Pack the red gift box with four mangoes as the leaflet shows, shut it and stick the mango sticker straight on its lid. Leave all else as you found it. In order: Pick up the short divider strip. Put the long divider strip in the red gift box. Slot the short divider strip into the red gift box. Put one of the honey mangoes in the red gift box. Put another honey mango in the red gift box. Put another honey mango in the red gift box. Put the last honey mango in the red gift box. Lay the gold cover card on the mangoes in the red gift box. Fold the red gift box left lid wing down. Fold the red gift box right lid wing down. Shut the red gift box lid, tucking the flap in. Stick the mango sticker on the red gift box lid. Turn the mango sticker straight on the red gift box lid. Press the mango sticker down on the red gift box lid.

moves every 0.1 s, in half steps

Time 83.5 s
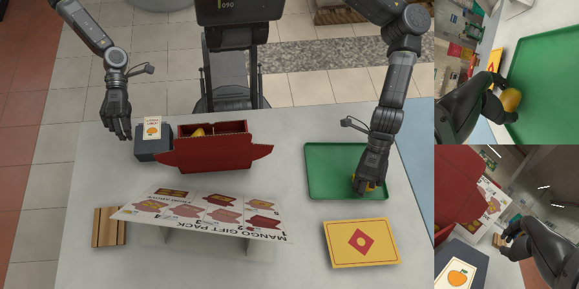C566 R426681340504582443506443418013t515533624i524561626m506561625r490541566l479539560e376618438 L611713310532593481552500585065t515493625i524413625m506413625r490460566l478461560e635651410

hold
Lt500495500i500505500m500505500
Lt500496500i500505500m500505500
Lt500496500i500505500m500505500
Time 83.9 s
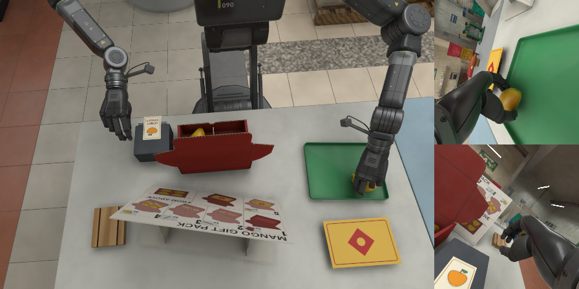C566 R426681340504582443506443418013t515533624i524561626m506560625r490541566l479539560e376618438 L611713310532593481552500585054t515488625i524419625m506418625r490460566l478461560e635651410

Lt500496500i500505500m500505500
Lt500501500i500505500m501500500
Li500505500
Lt500499500i500501500m500501500
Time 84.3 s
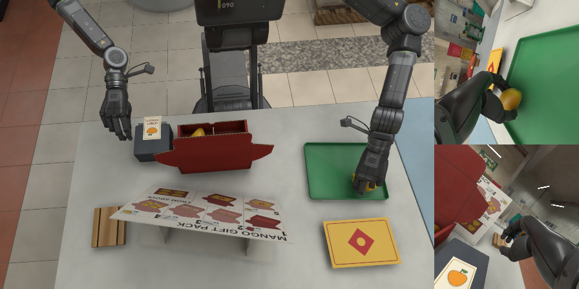C566 R426681340504582443506443418013t515533624i524561626m506561625r490541566l479539560e376618438 L611713310532593481552500585050t515488625i524425626m507421625r490460566l478461560e635651410

Lt500490499i499503499m499505499r500500499l501500499
Lt501482498i499506499m499509498r500500497l501500497
Lt501479496i499510498m500510497
L500494500r500500497l501500497
